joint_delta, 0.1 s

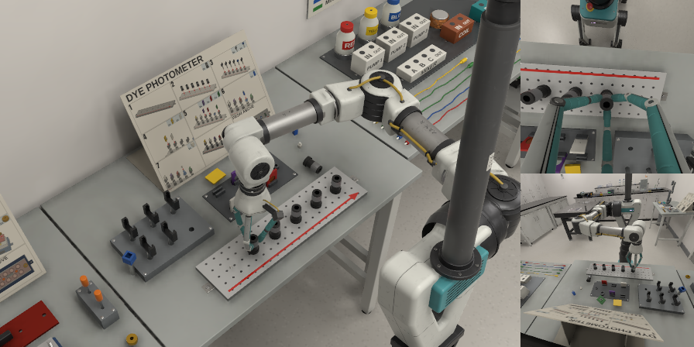R joints 97 15 -91 93 -90 89 -167, 480 83 60, 1 1 -100, 42 91 1, 18, tips 0 -17 199, 13 7 200, -13 7 200. Torso joints 268. Base. Camera -278 704 1406, 51 -43 -75, -65 -76 0

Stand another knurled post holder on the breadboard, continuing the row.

R496500498501496496501485t500514496i484488493m516488493
